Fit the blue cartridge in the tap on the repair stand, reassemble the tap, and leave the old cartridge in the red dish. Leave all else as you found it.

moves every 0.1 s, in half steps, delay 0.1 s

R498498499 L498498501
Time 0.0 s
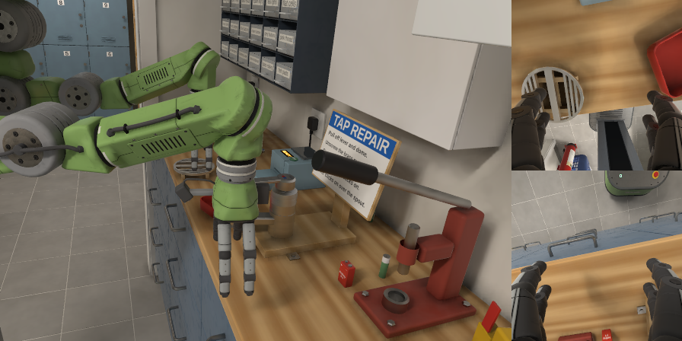C523 R499599387500600500484500599126t518426647i518574647m482574647r482426647e424554393 L471599503500600500516500401126t518574647i518426647m482426647r482574647e398560497

R498494499 L498494499
R498484501e502486501 L498484499e502486501
R498468501e502472501 L498470499e502472501
R498454501e502460501 L496456501e502460501
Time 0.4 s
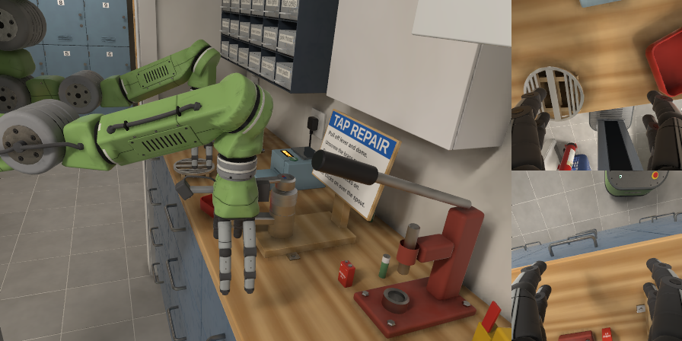C523 R499597387500600500484500599126t518426647i518574647m482574647r482426647e424553393 L471597503500600500516500401126t518574647i518426647m482426647r482574647e398559497

R496448501e504454499 L496450501e504454501
R496446501e504450501 L498448501e504450501
R498448499e504450501 L498450501e504450501
R498454499e504454501 L498454501e502454501
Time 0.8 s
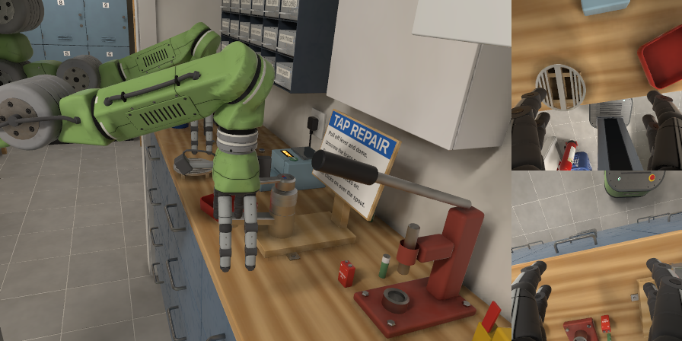C523 R499585387500600500484500599126t518426647i518574647m482574647r482426647e424540393 L471586503500600500516500401126t518574647i518426647m482426647r482574647e398547497

R498456499e502456501 L498454499e502456501
R498456501e502456501 L498456499e502458501
R498454501e502456501 L498454499e502456501
R498454501e502456501 L498454501e502456501
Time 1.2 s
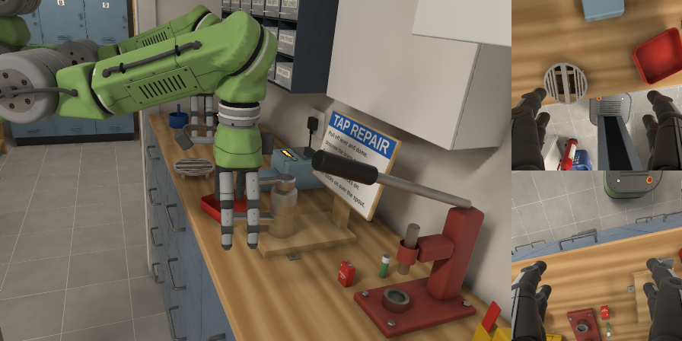C523 R499577387500600500484500599126t518426647i518574647m482574647r482426647e424533393 L471578503500600500516500401126t518574647i518426647m482426647r482574647e398540497

R498456501e502456501 L498454501e502456501
R498458499e502458501 L498458501e502460501
R496468499e502466501 L496468501e500466500
R496482501e500478500 L496482501e500480500
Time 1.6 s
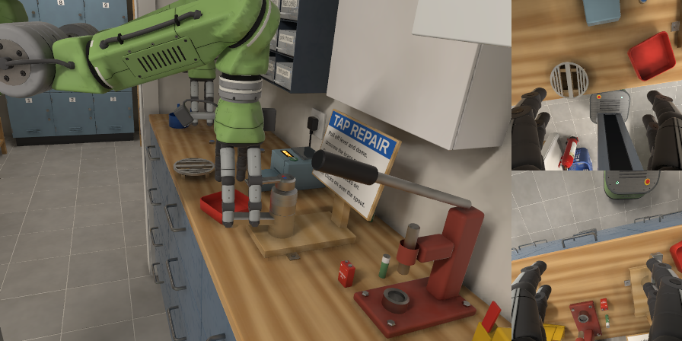C523 R499568387500600500484500599126t518426647i518574647m482574647r482426647e424523393 L471568503500600500516500401126t518574647i518426647m482426647r482574647e398529497

R498494501e502490501 L498494499
Re504498501
hold
hold
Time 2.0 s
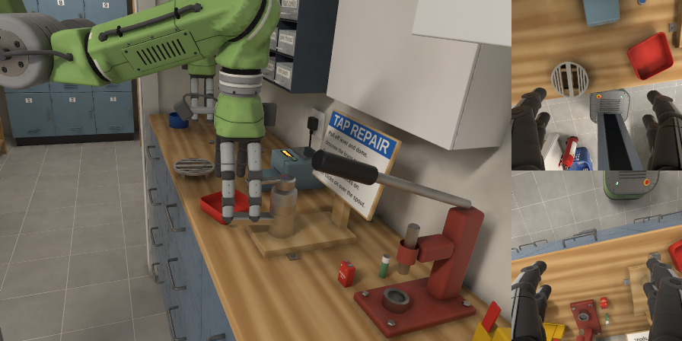C523 R499568387500600500484500599126t518426647i518574647m482574647r482426647e424521393 L471567503500600500516500401126t518574647i518426647m482426647r482574647e398528497

L496498501500496500500
R496496501500502500500 L496498501500480500500
R497496503500504500500 L496498501500460500500
R499496504500506500500 L498498501500436500500
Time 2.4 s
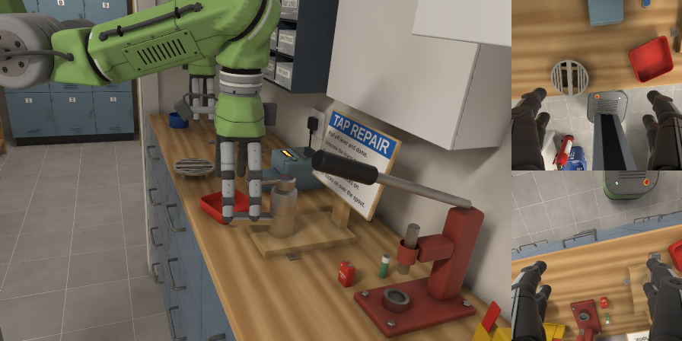C523 R499567387500600500485500599126t518426647i518574647m482574647r482426647e424521393 L471567503500600500530500405126t518574647i518426647m482426647r482574647e398529497

R500496506500510500500 L498498501500418500500
R502496509500514500500 L498500499500404500500
R501496511500516500500 L498498499501396498500e502506499
R503494511500520500500 L498498501501392498500
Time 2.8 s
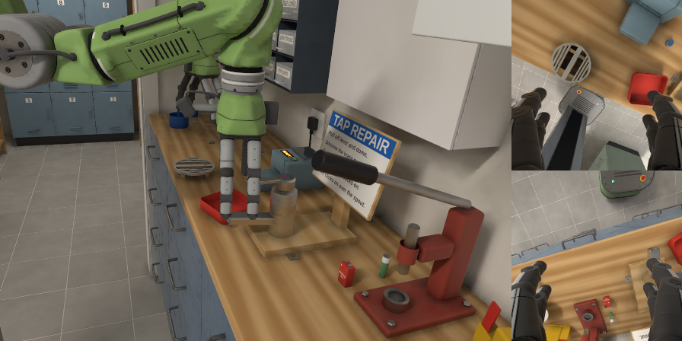C523 R500567389499600500494500600126t518426647i518574647m482574647r482426647e425521394 L471567503500600500582500443126t518574647i518426647m482426647r482574647e399531497

R502494513499522498500 L496498501500392500500e504500501
R504494516499526498500 L498500501500392500500e504498501
R504494516500528500500 L498498499500392500500
R506492516500528500500 L498498499500392500500e506500502
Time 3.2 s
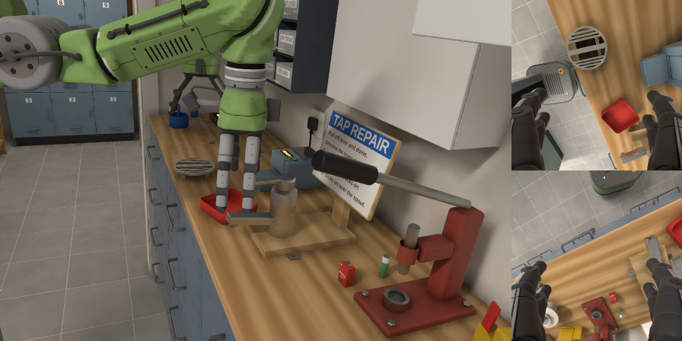C523 R501566392500600500513500599126t518426647i518574647m482574647r482426647e426522395 L471568503500600500598500518126t518574647i518426647m482426647r482574647e399532497

R508492517500530500500 L498498499500392500500e504496501
R506494516500530500500 L498500501500392500500e502496501
R505492518500530500500 L498498501500392500500
R505492518501532498500 L498496501500390500500e504498501
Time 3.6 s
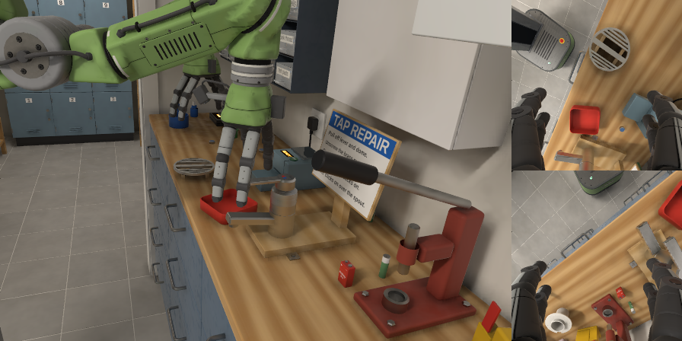C523 R503565395500600499534501594126t518426647i518574647m482574647r482426647e428522396 L471568503500600500557500582126t518574647i518426647m482426647r482574647e399532497

R506492516501530498500 L496498499500392500500e502496501
R504494516500528500500 L496500501500392500500e500496500
R504492516500528500500 L498500501500392500500
R504492516500526500500 L498498501500392500500e506502502
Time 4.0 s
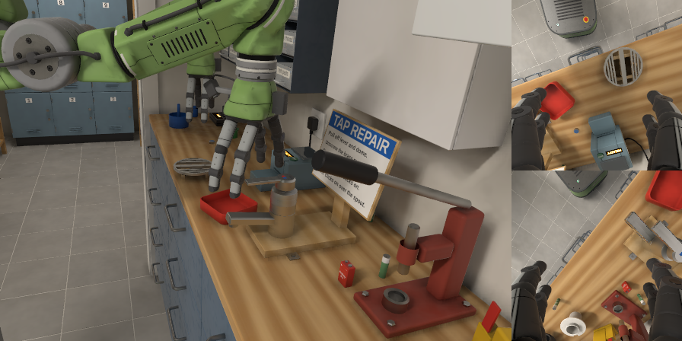C523 R505564398500600499553500585126t518426647i518574647m482574647r482426647e430522398 L471567503500600500482500598126t518574647i518426647m482426647r482574647e399532497

R504496514500524500500 L498498499501392498500e502498501
R503496511500522500500 L498500499501392498500e500498500
R502494509501518498500 L496500499498392499500
R502494509501514498500 L496498501498400499500e506502502
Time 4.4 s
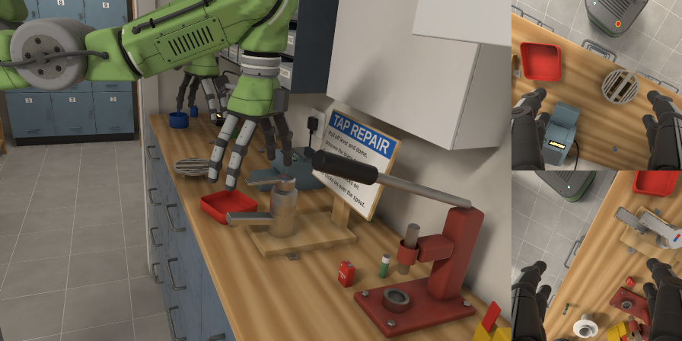C523 R506563401500600499565501576126t518426647i518574647m482574647r482426647e431523398 L471568503500600500424500565126t518574647i518426647m482426647r482574647e399531497

R500496508500512500500e505490504 L498496501500412500500e502494501
R498496506500508500500 L498498501500432500500
R499498502500504500500 L498500499500454500500
R498500501 L498500499500476500500
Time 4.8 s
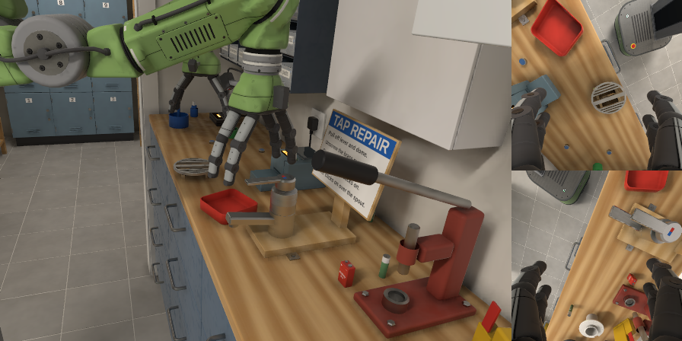C523 R506563402500600500571500571126t518426647i518574647m482574647r482426647e432521399 L471567503500600500401500510126t518574647i518426647m482426647r482574647e399532497

hold
hold
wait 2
L496498501
R494496500 L494498500
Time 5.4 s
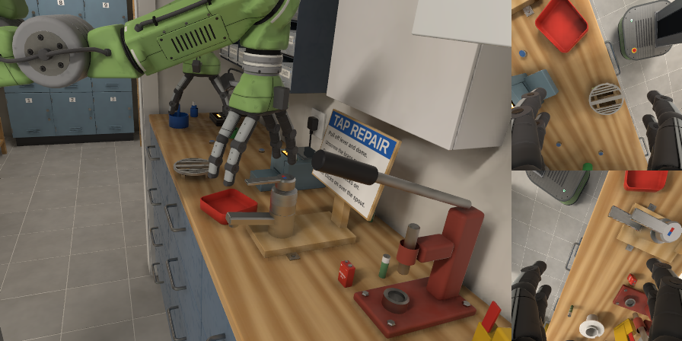C523 R506563402500600500571500571126t518426647i518574647m482574647r482426647e432521399 L471567503500600500400500507126t518574647i518426647m482426647r482574647e399532497

L494498500
hold
hold
hold
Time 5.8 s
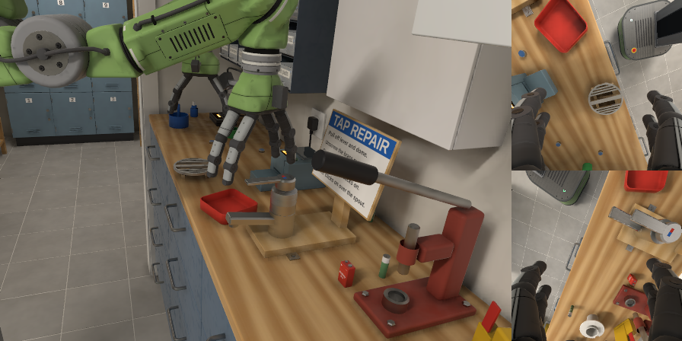C523 R506562402500600500571500571126t518426647i518574647m482574647r482426647e432521399 L471567503500600500400500507126t518574647i518426647m482426647r482574647e399532497

R498494499 L498494501 B500502500
B501509500
B502520500
R496498507500502500500 B502531500
B503540500
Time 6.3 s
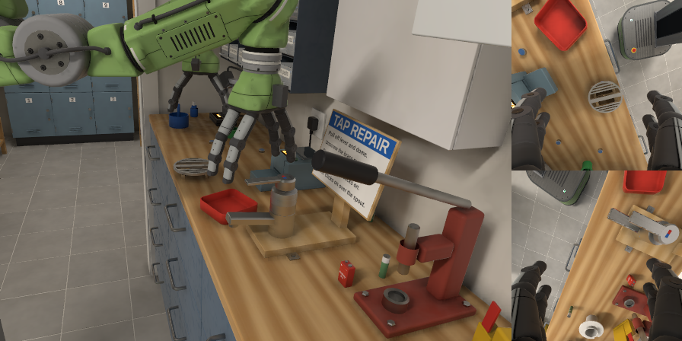C523 R506562404500600500571500571126t518426647i518574647m482574647r482426647e432521403 L471566505500600501400500507126t518574647i518426647m482426647r482574647e398531501

B504548500
B504555500
B504560500
B505563500
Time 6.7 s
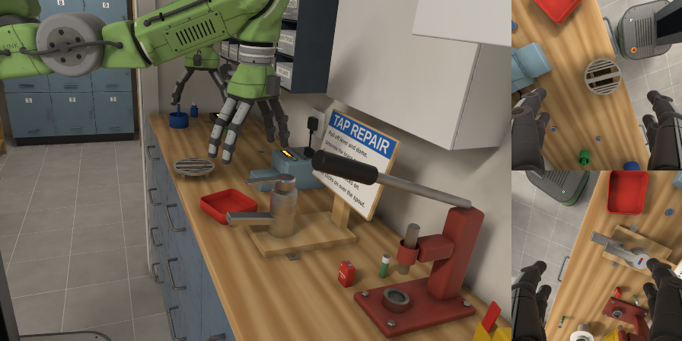C523 R504562429500600500571500570126t518426647i518574647m482574647r482426647e429521428 L469567529500600500400500507126t518574647i518426647m482426647r482574647e396531526

B505564500
B505563500
B505561500
B505557500
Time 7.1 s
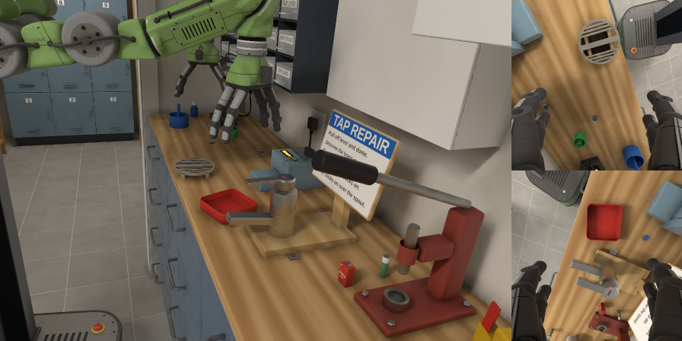C523 R502562455500600500571500570126t518426647i518574647m482574647r482426647e427521455 L466567555500600500400500507126t518574647i518426647m482426647r482574647e394531553

B504550500
B503543500
B502534500
B501524500
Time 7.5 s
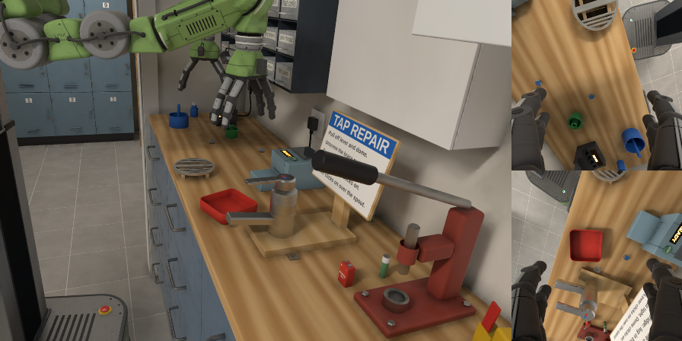C523 R500562474500600499571501570126t518426647i518574647m482574647r482426647e426521470 L465567575500600499400500507126t518574647i518426647m482426647r482574647e393531568

B501513500
hold
hold
hold
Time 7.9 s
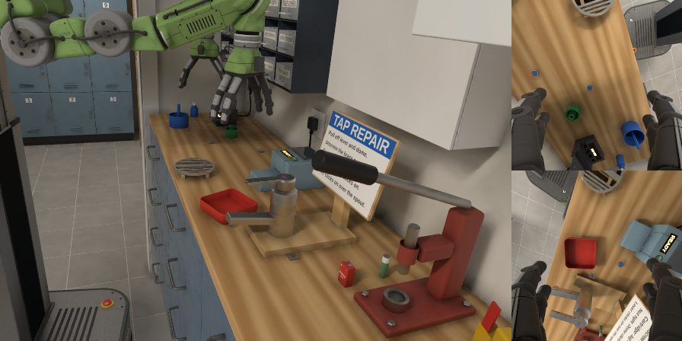C523 R499562480500600500571500570126t518426647i518574647m482574647r482426647e425521476 L464567581500600500400500507126t518574647i518426647m482426647r482574647e392531575

hold
hold
hold
hold
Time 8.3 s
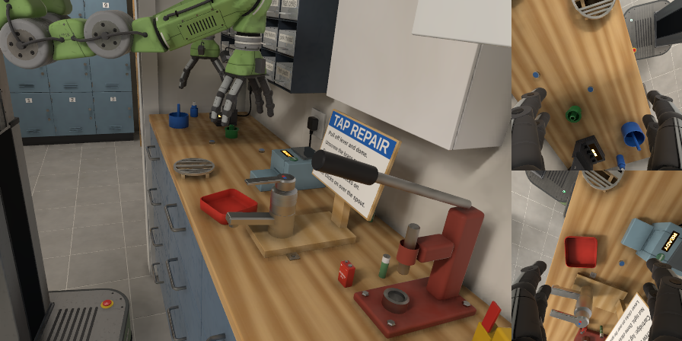C523 R499562479500600500571500570126t518426647i518574647m482574647r482426647e425521477 L464567580500600500400500507126t518574647i518426647m482426647r482574647e392531575

hold
hold
hold
R496496507500486500500t500505500i500495500m500495500r500505500 L493498519504492499500t500495500i500505500m500505500r500495500
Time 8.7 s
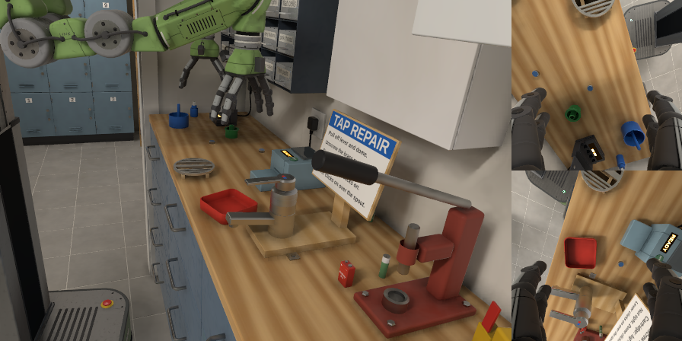C523 R499562480500600500571500570126t518426647i518574647m482574647r482426647e425521477 L464567581500600500400500507126t518574647i518426647m482426647r482574647e392531575

R493494519500472500500t500510500i500490500m500490500r500510500 L487502544508486500500t500489500i500511500m500511500r500489500e493498509
R490496528500464500500t500511500i500489500m500489500r500511500 L483508574510484501500t500488500i500512500m500512500r500488500e491500516
R488498536500464500500t500509500i500489500m500489500r500511500 L478514591510482501500t500491500i500511500m500511500r500489500e492508521
R487500544500464500500t500507500i500489500m500489500r500511500 L477516602511482499500t500494500i500511500m500511500r500489500e493512525
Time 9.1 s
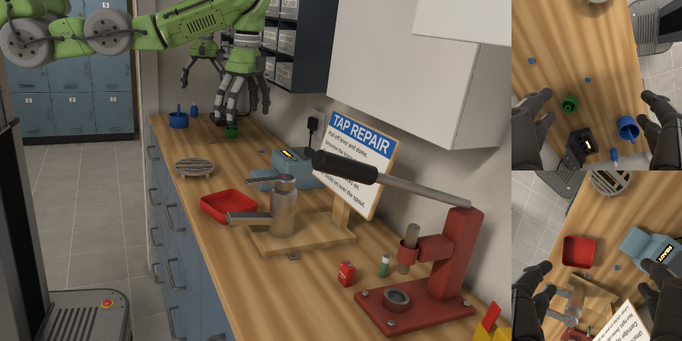C523 R499561483500600500559500581112t518436647i518564647m482564647r482436647e424520478 L463567589499600505400499499111t518564647i518436647m482436647r482564647e391531576

R488498551500466500500t500506500i500489500m500489500r500511500 L476516605513482499500t500495500i500511500m500511500r500489500e493506525
R487500554500466500500t500505500i500489500m500489500r500511500 L476516605512482501500t500495500i500511500m500511500r500489500
R484502556500464500500t500506500i500489500m500489500r500511500 L477518604512484501500t500493500i500511500m500511500r500489500
R483500560500464500500t500507500i500489500m500489500r500511500 L476520605512484501500t500492500i500511500m500511500r500489500
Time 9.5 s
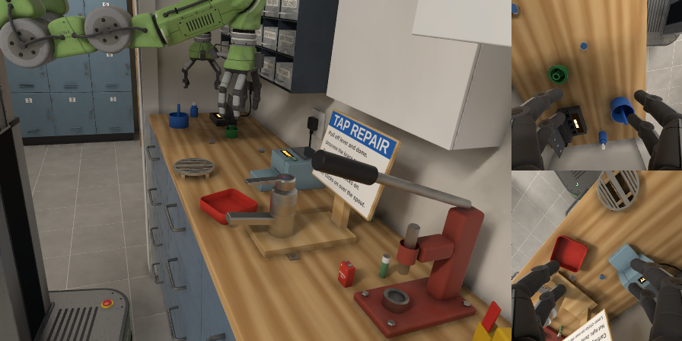C523 R496562493500600500537501593090t518444647i518551647m482551647r482449647e423519482 L458571611498599512401500486090t518556647i518449647m482450647r482550647e389533582

R485498560502466501500t500508500i500489500m500489500r500511500 L477522604512482501500t500492500i500512500m500512500r500488500
R485500558502466501500t500509500i500489500m500489500r500511500 L475524603512482503500t500491500i500512500m500512500r500488500
R484500556500464500500t500509500i500488500m500488500r500512500 L475528601512484503500t500491500i500512500m500512500r500488500
R486500550500464500500t500509500i500495500m500495500r500505500 L476532599512484503500t500491500i500512500m500512500r500488500e509510534
